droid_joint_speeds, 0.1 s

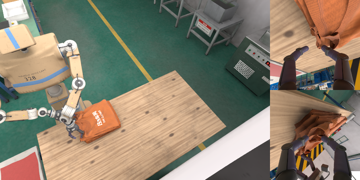R joints 49 19 -110 93 10 -24 14, 335 68 891, 36 76 -54, -43 65 62, 35, tips 0 -26 146, 0 25 146. L joints 65 -5 -78 43 -60 -40 10, 519 59 898, 36 0 -93, 35 93 13, 36, tips 0 26 146, 0 -26 147. Torso joints 624. Base. Camera 1076 265 2178, -49 26 -83, 46 89 1

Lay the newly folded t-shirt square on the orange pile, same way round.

[0.00, 0.11, -0.04, 0.12, 0.00, -0.05, -0.06, 0.72, 0.000, 0.000, 0.000, 0.000, 0.000, 0.000, 0.00, -0.07, 0.02, -0.10, 0.09, 0.07, -0.05, 0.72, 0.000, 0.000, 0.000, 0.000, 0.000, 0.000, 0.000, 0.000, 0.000, 0.00]
